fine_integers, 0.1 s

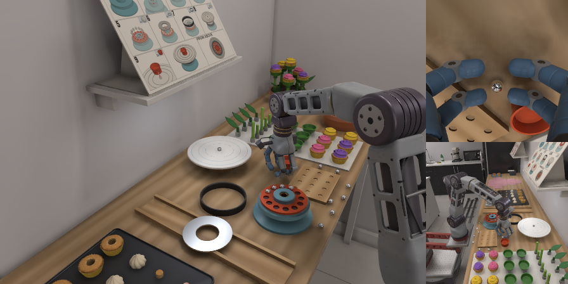R 751 -301 16, 0 1 -100, 79 -62 0, 23, tips 19 -19 131, 18 20 130, -18 19 130, -18 -20 130. Camera 412 624 652, 48 -74 -47, -84 -54 -2
75132,-30098,1564,-28201,-13760,-84,2302,1872,-1935,13082,1842,1967,13024,-1842,1922,13030,-1842,-1982,13046

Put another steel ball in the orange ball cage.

75075,-30020,964,-28219,-13744,-78,1960,1871,-1635,13082,1842,1667,13024,-1842,1622,13030,-1842,-1682,13046
